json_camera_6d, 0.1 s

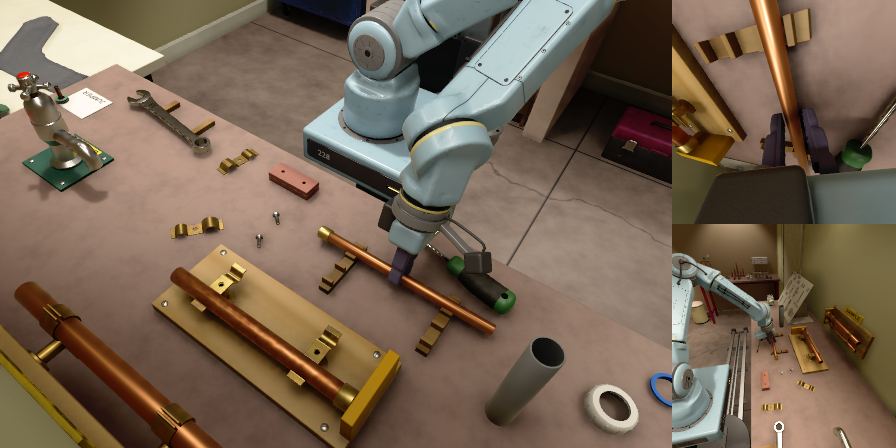R 82 65 615, -21 81 54, 55 -36 75, 19. Camera 530, 3 -66 -75
{"arm": {"position": [0.082, 0.065, 0.615], "rotation": [-0.806, -0.455, 0.378, 0.555, -0.360, 0.751], "gripper": 0.019}}

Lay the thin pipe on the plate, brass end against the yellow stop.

{"arm": {"position": [0.082, 0.070, 0.619], "rotation": [-0.807, -0.454, 0.377, 0.553, -0.360, 0.751], "gripper": 0.019}}
